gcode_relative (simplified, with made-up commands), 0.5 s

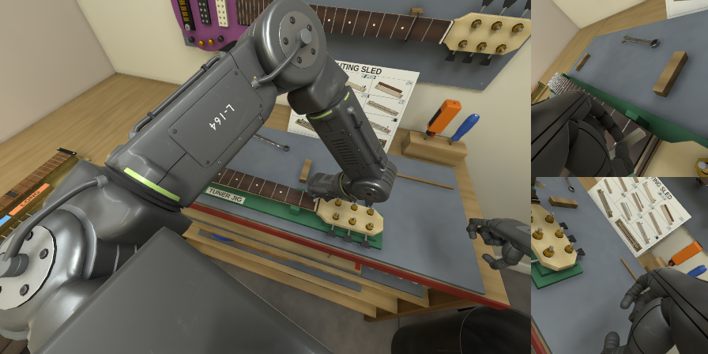R 484 -242 181, 0 1 -100, 82 57 0, 18, tips 14 18 91, 14 60 91, 6 36 62, -8 34 56, -18 32 50. L 471 92 110, 0 0 -100, -17 -99 0, 0, tips 14 -31 91, 16 -44 92, 6 -38 53, -8 -36 47, -18 -35 43. Base. Head 33 52. Camera 117 39 616, 51 34 -79, 55 -84 0

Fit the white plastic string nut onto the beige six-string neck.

T1 G91 G1 X0.0 Y0.0 Z0.0 A0.0 B0.0 C0.0 S17.8
T2 G91 G1 X0.2 Y0.0 Z8.3 A0.1 B0.1 C-24.5 S0.4
